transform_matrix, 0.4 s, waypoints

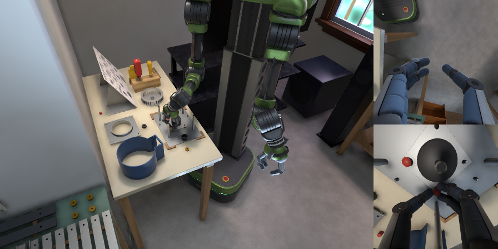R 390 -165 849, -3 1 -100, -35 94 2, 6, tips 0 -13 145, 12 11 146, -12 9 146. L 483 420 1030, 0 0 -100, 23 97 0, 25, tips 0 22 146, 12 -20 147, -12 -20 147. Base. Camera 1148 488 1867, -57 -41 -71, -59 81 1
right matrix: -0.935 -0.352 -0.034 0.390 -0.353 0.936 0.011 -0.165 0.028 0.023 -0.999 0.849; gripper: 0.006; thumb: 0.000 -0.013 0.145; index: 0.012 0.011 0.146; middle: -0.012 0.009 0.146
left matrix: -0.973 0.230 0.002 0.483 0.230 0.973 -0.001 0.420 -0.002 -0.001 -1.000 1.030; gripper: 0.025; thumb: 0.000 0.022 0.146; index: 0.012 -0.020 0.147; middle: -0.012 -0.020 0.147
base: 0.000 0.000 0.000

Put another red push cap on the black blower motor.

right matrix: -0.938 -0.344 -0.036 0.390 -0.345 0.938 0.018 -0.165 0.028 0.030 -0.999 0.840; gripper: 0.000; thumb: 0.000 -0.006 0.142; index: 0.012 0.004 0.144; middle: -0.012 0.005 0.144
left matrix: -0.973 0.230 0.002 0.483 0.230 0.973 0.000 0.421 -0.002 0.000 -1.000 1.030; middle: -0.012 -0.021 0.147
